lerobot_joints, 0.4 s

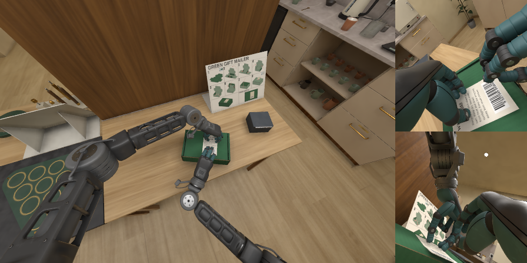R joints -4 3 -51 99 77 78 -90, 460 -54 907, 81 -40 -42, 37 -20 91, 11, tips 14 38 121, 24 64 125, 6 64 125, -10 40 66. L joints 70 15 -86 72 97 -54 -46, 541 -75 874, 1 -1 -100, 4 100 -1, 28, tips 14 -28 124, 24 -72 126, 6 -70 125, -10 -40 66. Torso joints 357. Base. Head 0 60. Camera 227 0 1505, 50 0 -87, 0 -100 0
{"right_j1.pos": -4.1, "right_j2.pos": 3.5, "right_j3.pos": -51.3, "right_j4.pos": 98.7, "right_j5.pos": 77.5, "right_j6.pos": 77.8, "right_j7.pos": -90.2, "right_grip.pos": 11, "right_thumb_x.pos": 13.6, "right_thumb_y.pos": 38.1, "right_thumb_z.pos": 121.1, "right_index_x.pos": 23.8, "right_index_y.pos": 64.1, "right_index_z.pos": 125.5, "right_middle_x.pos": 6.0, "right_middle_y.pos": 63.8, "right_middle_z.pos": 125.4, "right_ring_x.pos": -10.1, "right_ring_y.pos": 40.5, "right_ring_z.pos": 65.9, "left_j1.pos": 69.6, "left_j2.pos": 15.3, "left_j3.pos": -85.5, "left_j4.pos": 71.5, "left_j5.pos": 97.3, "left_j6.pos": -53.7, "left_j7.pos": -45.7, "left_grip.pos": 29, "left_thumb_x.pos": 14.4, "left_thumb_y.pos": -27.8, "left_thumb_z.pos": 123.7, "left_index_x.pos": 23.5, "left_index_y.pos": -71.5, "left_index_z.pos": 125.7, "left_middle_x.pos": 5.8, "left_middle_y.pos": -70.0, "left_middle_z.pos": 125.1, "left_ring_x.pos": -10.2, "left_ring_y.pos": -40.5, "left_ring_z.pos": 66.0, "t1.pos": 357.5, "forward.pos": 0.0, "left.pos": 0.0, "turn_left.pos": 0.0, "pan.pos": 0.0, "tilt.pos": 60.0}

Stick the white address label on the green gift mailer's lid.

{"right_j1.pos": -4.3, "right_j2.pos": 3.5, "right_j3.pos": -51.3, "right_j4.pos": 99.0, "right_j5.pos": 77.6, "right_j6.pos": 77.8, "right_j7.pos": -90.4, "right_grip.pos": 21, "right_thumb_x.pos": 14.5, "right_thumb_y.pos": 28.8, "right_thumb_z.pos": 124.8, "right_index_x.pos": 23.6, "right_index_y.pos": 63.8, "right_index_z.pos": 125.3, "right_middle_x.pos": 5.5, "right_middle_y.pos": 63.5, "right_middle_z.pos": 125.4, "right_ring_x.pos": -10.1, "right_ring_y.pos": 40.7, "right_ring_z.pos": 65.8, "left_j1.pos": 68.5, "left_j2.pos": 14.9, "left_j3.pos": -86.6, "left_j4.pos": 70.5, "left_j5.pos": 96.3, "left_j6.pos": -53.2, "left_j7.pos": -45.8, "left_grip.pos": 42, "left_thumb_x.pos": 15.7, "left_thumb_y.pos": -20.0, "left_thumb_z.pos": 125.6, "left_index_x.pos": 23.6, "left_index_y.pos": -72.4, "left_index_z.pos": 126.3, "left_middle_x.pos": 6.4, "left_middle_y.pos": -76.8, "left_middle_z.pos": 127.9, "left_ring_x.pos": -10.2, "left_ring_y.pos": -40.5, "left_ring_z.pos": 66.1, "t1.pos": 356.2, "forward.pos": 0.0, "left.pos": -0.1, "turn_left.pos": 0.0, "pan.pos": -0.1, "tilt.pos": 60.0}
